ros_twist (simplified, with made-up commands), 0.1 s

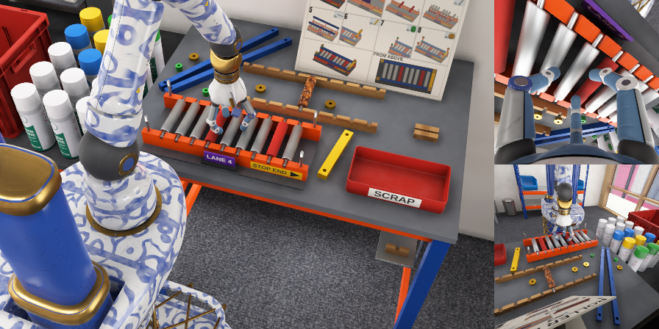R 408 -93 69, -1 0 -100, -10 100 0, 53, tips 0 -37 148, 27 15 147, -32 17 147. Base. Camera -529 -519 1077, 61 25 -75, 37 -93 -1

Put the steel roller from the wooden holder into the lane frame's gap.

twist: {linear: {x: 0.000, y: 0.000, z: 0.000}, angular: {x: 0.00, y: 0.00, z: 0.00}}
gripper: {position: 0.048}
thumb: {thumb_x: 0.000, thumb_y: 0.020, thumb_z: -0.004}
index: {index_x: 0.000, index_y: 0.000, index_z: 0.000}
middle: {middle_x: 0.014, middle_y: -0.014, middle_z: 0.002}
cmd_vel: {linear: {x: 0.000, y: 0.000}, angular: {z: 0.00}}
